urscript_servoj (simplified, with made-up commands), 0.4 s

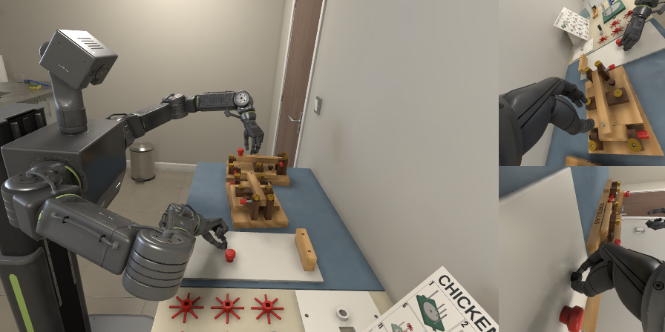R joints 89 33 -116 130 10 -61 36, 458 -14 882, 69 -17 -71, 24 97 0, 6, tips 13 26 104, 14 51 105, 5 37 58, -8 34 52, -18 33 47. L joints 110 64 -98 81 122 -74 -45, 544 331 1072, 0 0 -100, -50 87 0, 30, tips 13 -18 104, 20 -60 105, 5 -61 106, -8 -34 56, -18 -32 50. Torso joints 681. Base. Camera 443 -716 1469, 9 91 -41, 99 -6 10
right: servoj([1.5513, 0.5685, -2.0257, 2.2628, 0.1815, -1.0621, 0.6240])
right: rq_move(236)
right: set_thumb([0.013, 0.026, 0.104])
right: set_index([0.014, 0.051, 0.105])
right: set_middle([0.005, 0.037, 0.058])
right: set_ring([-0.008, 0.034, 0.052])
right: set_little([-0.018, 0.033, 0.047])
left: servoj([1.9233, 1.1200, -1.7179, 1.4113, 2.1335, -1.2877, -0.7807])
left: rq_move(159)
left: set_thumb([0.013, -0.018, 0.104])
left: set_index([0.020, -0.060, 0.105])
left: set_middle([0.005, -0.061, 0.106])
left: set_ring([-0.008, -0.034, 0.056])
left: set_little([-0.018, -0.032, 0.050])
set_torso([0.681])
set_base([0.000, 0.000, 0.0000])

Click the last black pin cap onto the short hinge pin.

right: servoj([1.5852, 0.5750, -2.0044, 2.2646, 0.2678, -1.0359, 0.6184])
right: rq_move(255)
right: set_thumb([0.014, 0.036, 0.101])
right: set_index([0.015, 0.041, 0.102])
right: set_middle([0.005, 0.037, 0.055])
right: set_ring([-0.008, 0.034, 0.049])
right: set_little([-0.018, 0.034, 0.044])
left: servoj([1.9233, 1.1210, -1.7178, 1.4123, 2.1338, -1.2875, -0.7807])
left: rq_move(158)
left: set_thumb([0.013, -0.017, 0.104])
left: set_middle([0.005, -0.061, 0.105])
left: set_ring([-0.009, -0.034, 0.055])
set_base([0.000, 0.000, -0.0002])
